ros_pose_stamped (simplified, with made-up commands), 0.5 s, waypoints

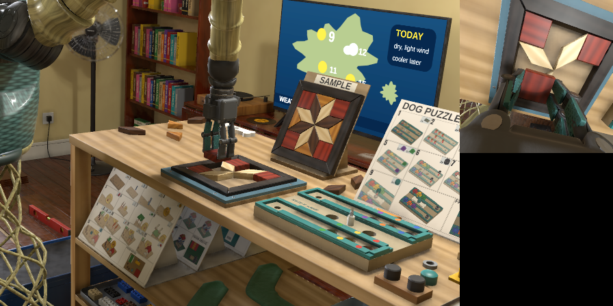R 525 -416 992, 1 0 -100, -14 -99 -1, 53. Base. Camera -740 -1576 1486, 72 64 -28, 68 -73 7
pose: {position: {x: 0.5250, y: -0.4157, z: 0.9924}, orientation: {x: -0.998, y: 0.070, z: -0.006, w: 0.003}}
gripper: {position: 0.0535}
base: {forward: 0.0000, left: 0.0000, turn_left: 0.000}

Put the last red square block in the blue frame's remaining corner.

pose: {position: {x: 0.4801, y: -0.5048, z: 0.9801}, orientation: {x: -0.998, y: 0.070, z: -0.004, w: -0.002}}
gripper: {position: 0.0437}
